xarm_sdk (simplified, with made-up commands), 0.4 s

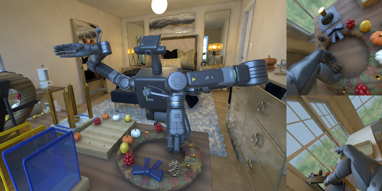R 431 -382 396, 98 2 -18, 5 -99 15, 96, tips 15 -12 123, 21 106 124, 4 106 125, -13 107 122, -28 104 102. L 525 166 40, -29 -9 -95, -91 -28 31, 45, tips 15 -17 124, 23 -77 125, 6 -77 125, -10 -41 65, -22 -39 60. Base. Camera 992 247 357, -89 -36 -27, -36 93 -4
right.set_servo_cartesian([431.1, -382.0, 396.3, 140.2, -76.1, 42.0])
right.set_gripper_position(850)
right.move_thumb(14.9, -12.0, 123.1)
right.move_index(21.1, 105.6, 124.2)
right.move_middle(3.9, 106.3, 125.3)
right.move_ring(-12.6, 106.7, 121.6)
right.move_little(-28.2, 104.4, 102.2)
left.set_servo_cartesian([525.1, 166.2, 39.8, 162.0, -0.1, -72.8])
left.set_gripper_position(401)
left.move_thumb(15.2, -16.8, 124.0)
left.move_index(23.4, -77.2, 125.1)
left.move_middle(6.2, -77.0, 125.1)
left.move_ring(-10.2, -40.8, 65.5)
left.move_little(-21.7, -39.2, 59.6)
base.move(0.0, 0.0, 0.0)

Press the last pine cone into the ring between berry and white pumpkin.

right.set_servo_cartesian([430.8, -382.2, 396.8, 139.7, -76.2, 42.5])
left.set_servo_cartesian([524.9, 166.7, 23.2, 162.1, -0.2, -72.8])
left.set_gripper_position(297)
left.move_thumb(15.2, -22.0, 124.0)
left.move_index(23.4, -70.0, 125.1)
left.move_middle(6.2, -68.7, 125.1)
left.move_ring(-10.2, -40.8, 65.6)
left.move_little(-21.5, -39.2, 59.6)
